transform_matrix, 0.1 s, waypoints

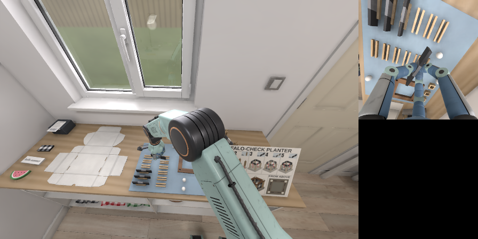R 440 373 104, 1 1 -100, 99 -16 0, 0, tips 0 -10 146, 5 5 145, -4 5 146. Base. Camera 54 215 790, 73 5 -69, 6 -100 0
matrix: 0.164 0.986 0.006 0.440 0.986 -0.164 0.009 0.373 0.010 0.004 -1.000 0.104; gripper: 0.000; thumb: 0.000 -0.010 0.146; index: 0.005 0.005 0.145; middle: -0.004 0.005 0.146
base: 0.000 0.000 0.000

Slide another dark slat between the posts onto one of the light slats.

matrix: 0.308 0.951 0.005 0.469 0.951 -0.308 0.002 0.296 0.003 0.004 -1.000 0.125; gripper: 0.053; thumb: 0.000 0.026 0.117; index: -0.034 -0.020 0.099; middle: 0.033 -0.020 0.098
